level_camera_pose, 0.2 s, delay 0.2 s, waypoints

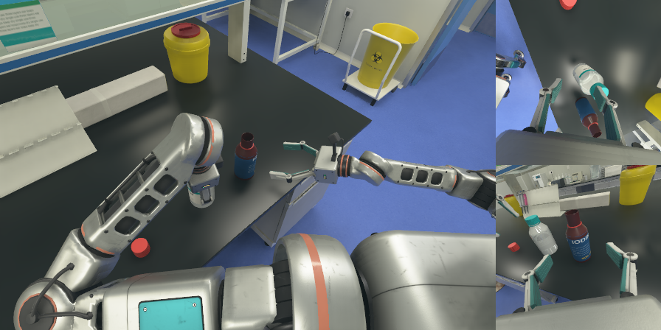R 145 637 550, -86 35 36, 39 0 92, 120. L -84 580 403, -7 95 31, -41 -31 86, 75. Camera 769, 5 77 63, 100 -7 0
R536659388414535536539500592120 L479645351493595531459469586075

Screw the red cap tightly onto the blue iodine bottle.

R536659387414536535538500593120 L456657337492599514416486552075
